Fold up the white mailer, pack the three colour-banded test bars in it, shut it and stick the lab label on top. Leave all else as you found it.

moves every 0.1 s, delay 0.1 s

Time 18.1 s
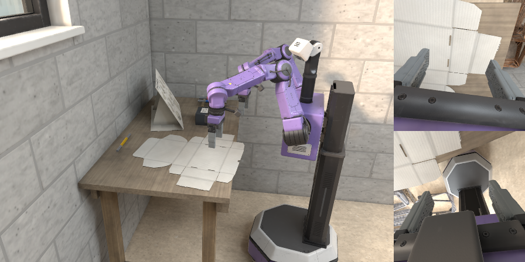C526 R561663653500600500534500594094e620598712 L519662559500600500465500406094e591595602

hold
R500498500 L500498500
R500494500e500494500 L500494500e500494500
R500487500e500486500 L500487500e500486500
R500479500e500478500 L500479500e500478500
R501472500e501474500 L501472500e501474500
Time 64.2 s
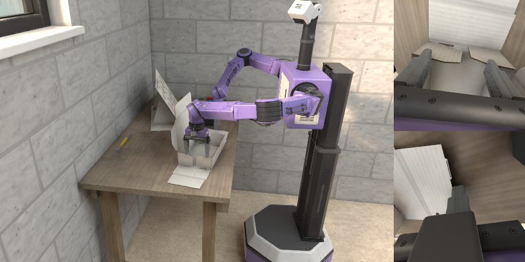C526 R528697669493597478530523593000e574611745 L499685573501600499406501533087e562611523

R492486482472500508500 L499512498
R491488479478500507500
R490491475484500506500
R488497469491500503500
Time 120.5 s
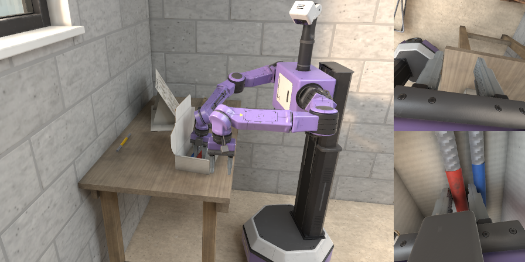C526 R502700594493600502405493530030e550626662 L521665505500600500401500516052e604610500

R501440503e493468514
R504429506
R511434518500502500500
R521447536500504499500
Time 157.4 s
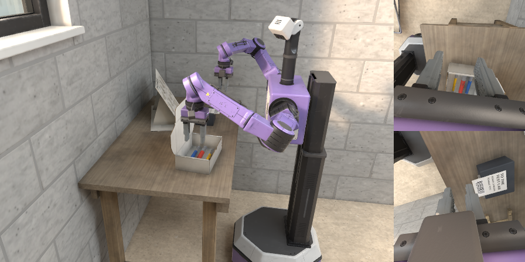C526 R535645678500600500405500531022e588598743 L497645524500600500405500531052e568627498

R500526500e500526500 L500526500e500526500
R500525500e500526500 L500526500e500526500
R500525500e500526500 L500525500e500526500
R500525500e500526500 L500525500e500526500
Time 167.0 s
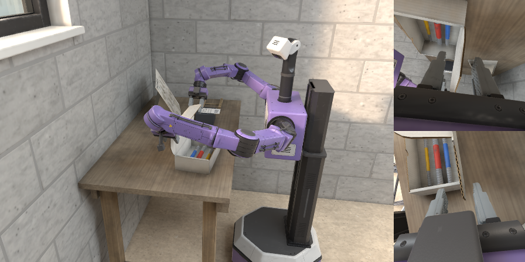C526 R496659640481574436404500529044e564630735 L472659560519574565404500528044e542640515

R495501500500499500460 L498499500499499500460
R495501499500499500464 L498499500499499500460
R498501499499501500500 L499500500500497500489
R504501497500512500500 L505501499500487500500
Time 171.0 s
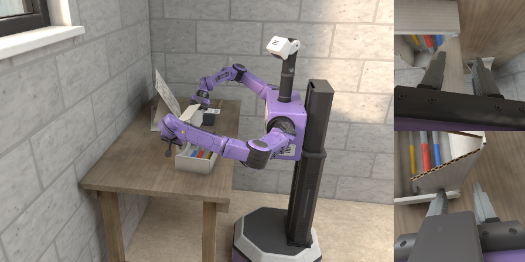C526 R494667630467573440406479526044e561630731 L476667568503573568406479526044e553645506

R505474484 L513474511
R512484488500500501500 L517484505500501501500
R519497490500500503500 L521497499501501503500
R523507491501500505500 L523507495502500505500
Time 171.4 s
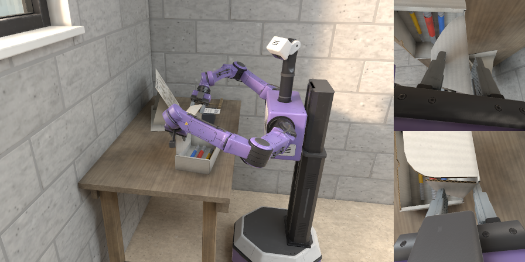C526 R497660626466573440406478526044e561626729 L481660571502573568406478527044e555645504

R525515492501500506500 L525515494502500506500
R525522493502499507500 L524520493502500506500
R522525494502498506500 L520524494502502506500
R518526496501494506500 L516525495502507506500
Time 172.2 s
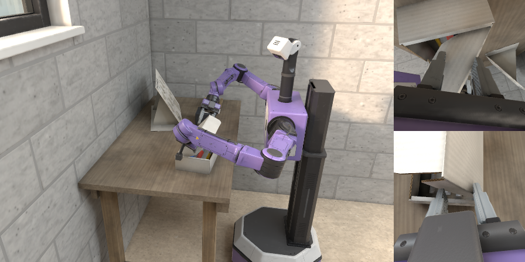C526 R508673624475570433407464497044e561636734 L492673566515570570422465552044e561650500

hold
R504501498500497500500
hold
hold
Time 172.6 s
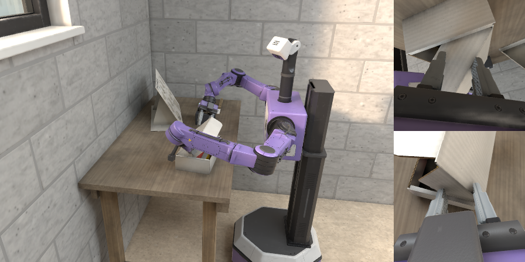C526 R508674624480569430408463490044e561639735 L492674566520569569427464557044e559650501

hold
R512494516502511498500
R524484529505521497500
R533469526513528496500
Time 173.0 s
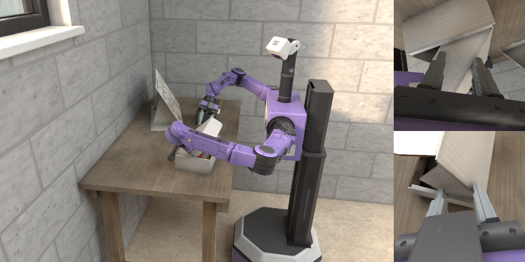C526 R510672628475571434406465498044e565635738 L491674566520569569426464557044e559650501

R535458510521529494500e526427476
R533451493528528492500e517416447
R528452482531527491500e514418425
R515464469532522492500e506431406
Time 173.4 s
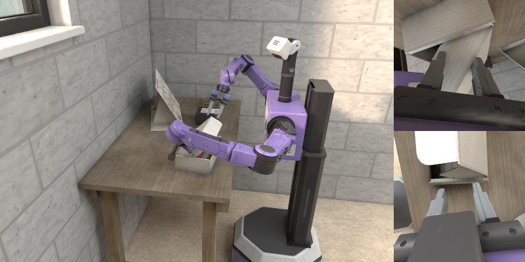C526 R521658628464587465407470520044e572610726 L491674566520569569426464557044e559649501

R501480456530517493500e497452391
R490496447527512494500e489475387
R485507447523508495500e488494395
R488519459516505497500e490505424
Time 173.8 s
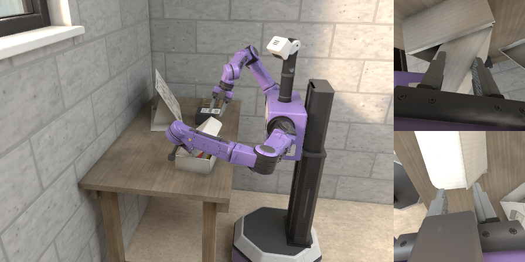C526 R520653613469595501408470526044e570598690 L491674566519569569426463557044e559649501

R494527474509502500500e492508455 L501500498499498499500
R499524488503501502500 L503499486494488497500
R501515496501500504500 L504501474488477494500
R502508498 L505508475478470489500
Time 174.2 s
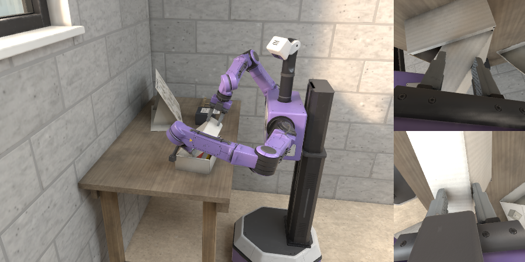C526 R518661607468594509409467526044e568600678 L492674562514573567419469550044e562650500

R503505498500500503500 L507517487471471484500
R502504499500500503500 L507526503472477484500
R502504500500500503500 L507530512478485487500
R502504500501500503500 L505527512487492493500
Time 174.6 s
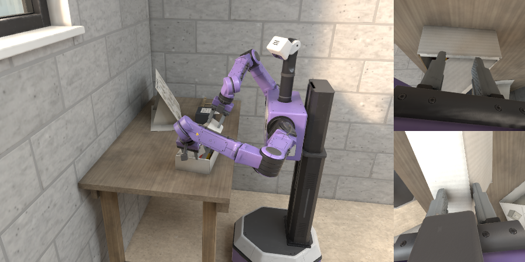C526 R519662606465593510410463525044e570599678 L494681561511588547405496530044e562649500

R502505500501500503500 L504519507
R498509501501500503500 L502511503498499499500
R493515502501500504500 L501505501
R490519503502500506500
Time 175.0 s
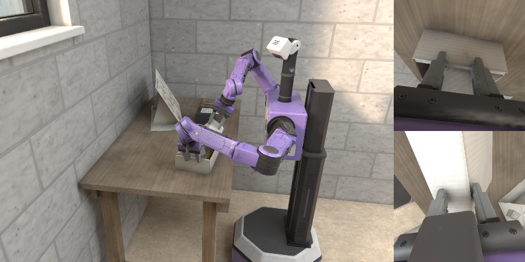C526 R519664606461591511412459525044e570599677 L495685562511590543404499527043e561649500

R490521503502500508500
R494520502503500510500e503500493
R499518500503500512500
R502517499504500513500
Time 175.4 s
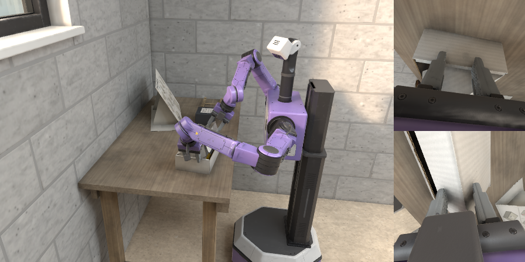C526 R517671607452586513417450524044e571598675 L495685562512590543404500527043e561649500

R504517499503500511500e507499488
R505516498501500502500e497503496
R506514498498500492500e486508506
R505512498495500482500e477513514
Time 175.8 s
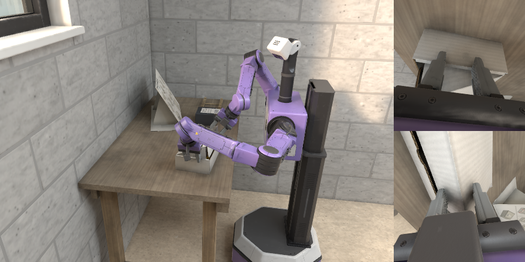C526 R519675606447583515420444522044e572599672 L495685562512590543404500527043e561649500

R505510498493500476500e472518519
R505510499492500473500
R504510499492500473500 L499502499
R504512499493500475500 L497486489
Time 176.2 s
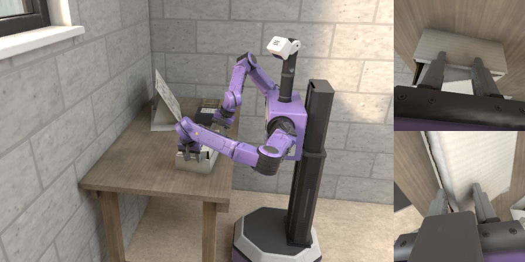C526 R521679606471596508408470526044e563605678 L495685562512590543404500527044e561649500

R503514499494499477500 L494468476497500500500
R502514499495499482500 L494458459489500503500
R501512499496500486500 L496460447479500506500
R501510500497500491500 L498468436468501509500
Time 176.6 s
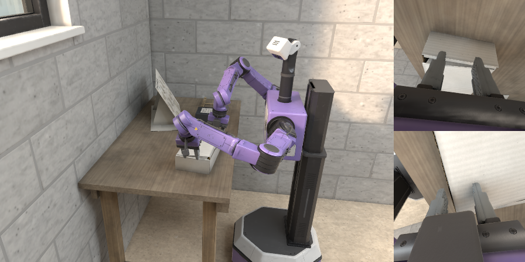C526 R522683605494600502404493527044e556611681 L493674551509594534404500527044e562647500

R500508500498500494500 L499475432464501510500
R500506500 L499483448471500508500
hold
R500502500500500499500
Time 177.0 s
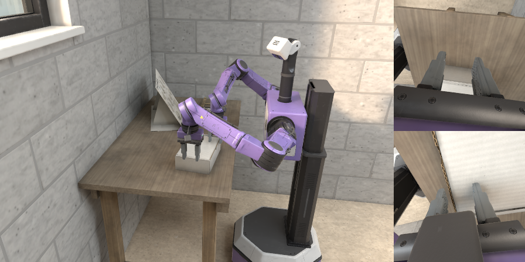C526 R522685605498600500404498527044e555613681 L493667533500600502404499527044e563644500

hold
L500500499
hold
hold
R497482504499497504506e504494510
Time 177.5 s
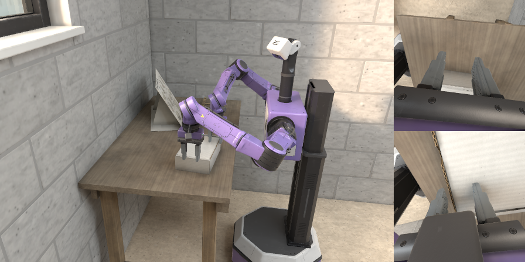C526 R522685605499600500404499527044e555613681 L493667533500600500404500527044e563644500

R494465509498492511500e510486520
R487461519495483522500
R483472527494476532500
R479484532493471538500e516492565
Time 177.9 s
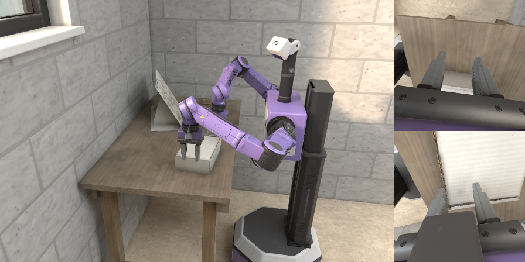C526 R518675610479598494403480512050e558609691 L493667533500600500404500527044e563644500

R479488532493469541500e516501571
R480489532493468541500e516513574 Le498503500
R481488531493468542500e516524576
R483487530493468542500e517538578
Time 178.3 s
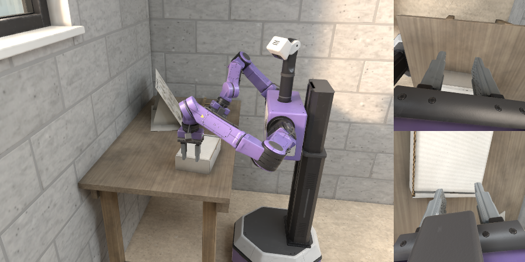C526 R511671621443577472424437483050e564611716 L493667533500600500404500527044e563645500

R486487528493470540500
R491491520495479529500
hold
R498498503499496506500
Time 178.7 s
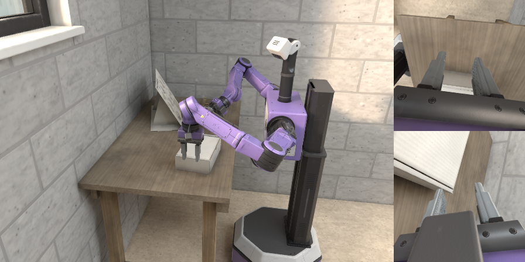C526 R508668629430551451458414472050e569624735 L493667533500600500404500527044e563645500

hold
hold
hold
B500500497
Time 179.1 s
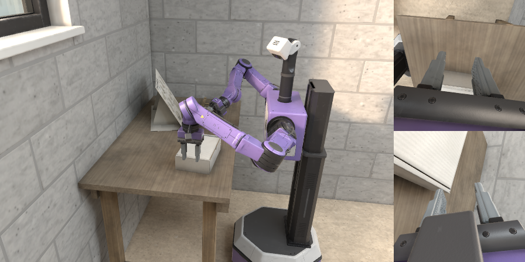C526 R507668629429550450459413471050e569624736 L493667533500600500404500527044e563645500

B500500490
B500500478
R500500501 B500500465
L499499502 B500500454
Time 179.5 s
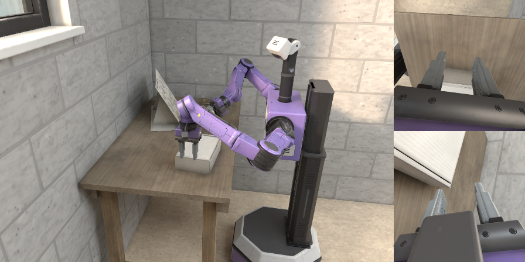C526 R508668635427550454457413474050e576624738 L488667540500600500405500532044e556645504

R500500502 B500500445
L500500502 B500500437
R501500501 L500500502500501500500 B500500430
R501500501 B500500425
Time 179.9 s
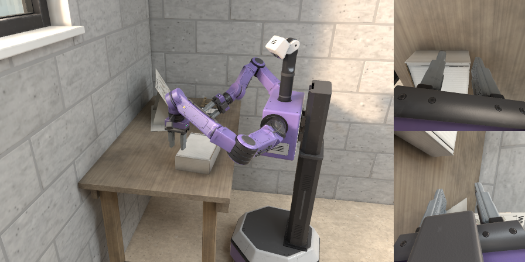C526 R512668655420550468453413482050e597624744 L475667565500600500413500549044e535645517

B500500421
B500500419
B500500419
B500500422
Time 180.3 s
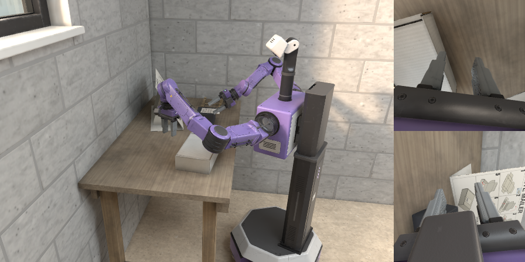C526 R522668679414550487450413493050e626625746 L465667601500600500427500568044e513645540

B500500425
B500500431
B500500438
L500500499 B500500447
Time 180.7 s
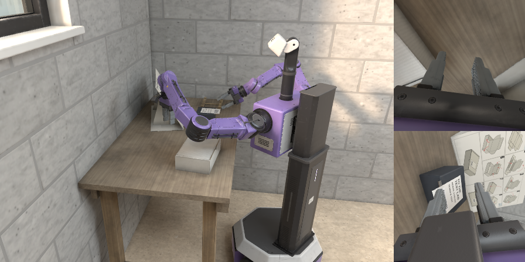C526 R536668698414550505450413504050e651625742 L464667633500600500442500582044e498645563

B500500456
B500500467
R499500499 L500500499 B500500479
L500500498 B500500491
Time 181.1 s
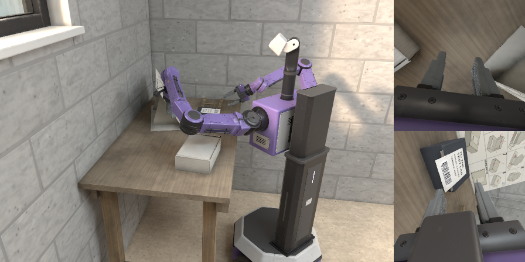C526 R544668706414550514451413509050e663625738 L466667649500600500451500587044e492645576

L499500498500499500500
R499500499 L499500498
hold
hold
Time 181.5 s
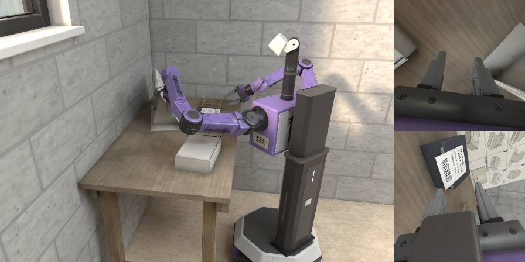C526 R544668706415550514451413509050e663624738 L466667649500600500451500587044e492645576

hold
R494514499
R487528497
R481538497
R478537497
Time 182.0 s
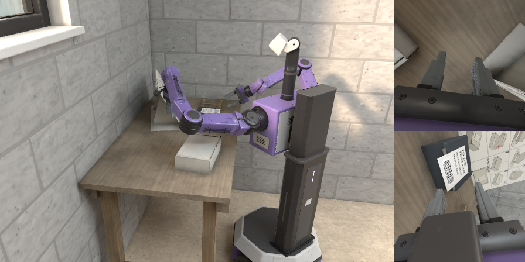C526 R541673706415550514451413509050e657627740 L466667649500600500451500587044e492645576

R475526500
R474515501
R480506502
hold
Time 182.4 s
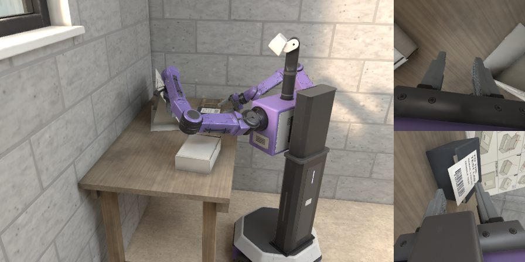C526 R533681706415550514451413509050e648631740 L466667649500600500451500587044e492645576

hold
hold
hold
hold
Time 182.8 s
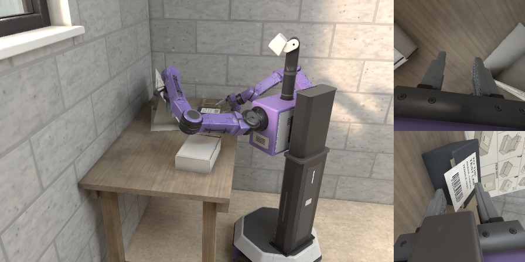C526 R531682706415550514451413509050e647631740 L466667649500600500451500587044e492645576

R500499500500500500460
R500498500500500500460
R500497500500500500460
R500496500
R500496500500500500460
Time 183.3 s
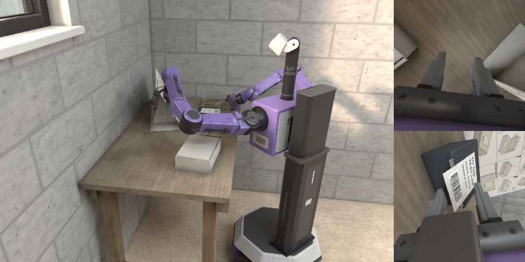C526 R531681706415550514451413509017e647631740 L466667649500600500451500587044e492645576

R500492500500500500483
R496481501e502490496
R493466501e503482492
R491455502e503476489
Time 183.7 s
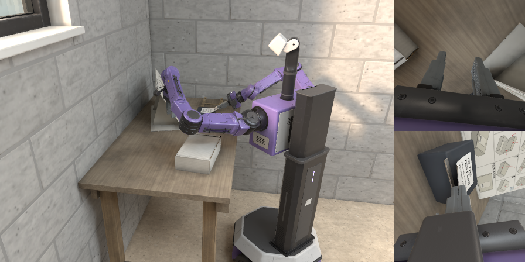C526 R530676706415550514451414509000e648628739 L466667649500600500451500587044e492645576

R492450502500502500500e503472486
R497451507498509497500
R505455512494518494500
R517468518490530491500
